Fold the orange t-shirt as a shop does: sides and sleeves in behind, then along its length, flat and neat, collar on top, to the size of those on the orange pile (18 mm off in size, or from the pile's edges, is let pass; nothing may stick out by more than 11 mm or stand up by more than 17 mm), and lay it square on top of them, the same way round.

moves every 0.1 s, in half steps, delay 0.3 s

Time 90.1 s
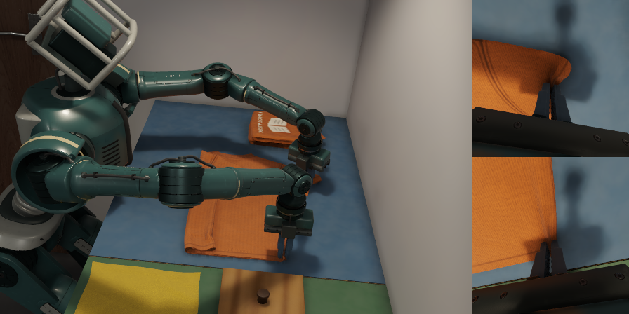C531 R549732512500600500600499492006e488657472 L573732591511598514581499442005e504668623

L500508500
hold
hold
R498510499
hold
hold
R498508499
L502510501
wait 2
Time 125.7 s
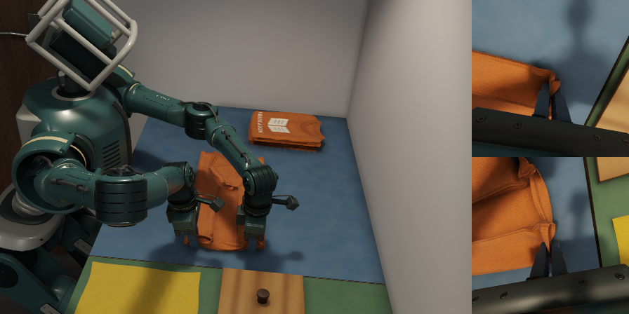C531 R495731518522597512492514401006e464648445 L529732517501599514492514401006e494677576

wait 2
R499500502 L502500501
R499496502497500501500 L501496503
R499488504 L501488506497500501500
R500478507496500499500 L500478507496500499500
R501470510494500501500 L501470510494500498500
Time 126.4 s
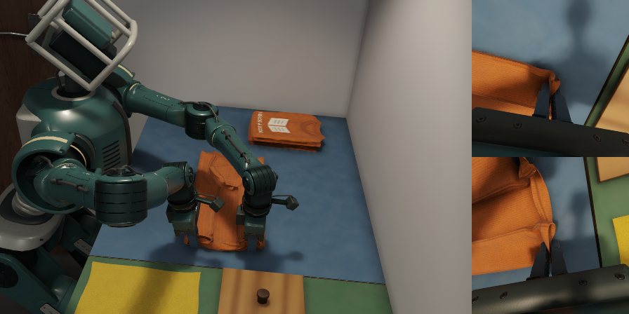C531 R495731518522597512492514401006e464648445 L529732517501599513492514401005e495677576

R500466514493500500500 L501464513494500498500
R501460517491500499500 L502458516494500498500
R501456520491502499500 L501454520491500499500
R502452526491502499500e508458539 L500452524489500498500
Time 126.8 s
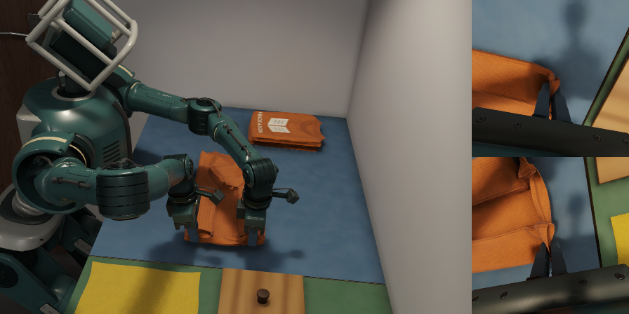C531 R495727520522597509492511401006e465645447 L529728518502599511492511401005e497675581

R500452532490500501500 L502452530491500499500
R502450537490500501500 L503450536491500499500
R503450543491500499500 L503448543490500501500
R504450551491500499500 L504450551490498501500e511476565
